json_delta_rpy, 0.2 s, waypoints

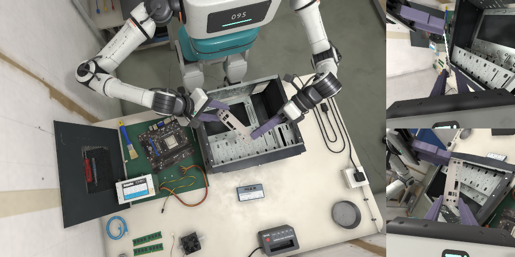R 398 -110 1013, 8 71 -70, 38 -67 -64, 47. L 507 -14 1028, 25 -72 -64, -32 56 -76, 25. Base. Camera 609 -260 1802, -22 5 -97, 25 97 -1

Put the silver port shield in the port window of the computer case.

{"right": {"position": {"x": 0.1, "y": -0.1, "z": 0.1}, "rotation": {"roll": 0.1, "pitch": 0.0, "yaw": 0.0}, "grip": 0.29}, "left": {"position": {"x": 3.6, "y": -10.2, "z": -8.0}, "rotation": {"roll": -0.1, "pitch": -0.1, "yaw": -0.1}}, "base": {"forward": 0.0, "left": -0.1, "turn_left": 0.0}}
